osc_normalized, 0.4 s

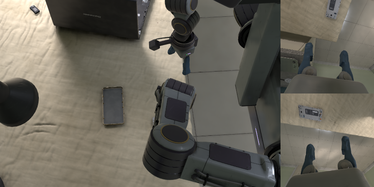R 199 -309 265, 4 1 -100, 42 -91 1, 72. L 252 -38 273, -1 -4 -100, -100 4 1, 72. Camera 360 526 1411, -3 -53 -84, -100 6 -1

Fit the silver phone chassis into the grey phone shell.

[0.000, -0.001, -0.252, 0.000, 0.000, 0.000, -1.00, 0.001, 0.001, -0.253, 0.000, 0.000, 0.000, -1.00]
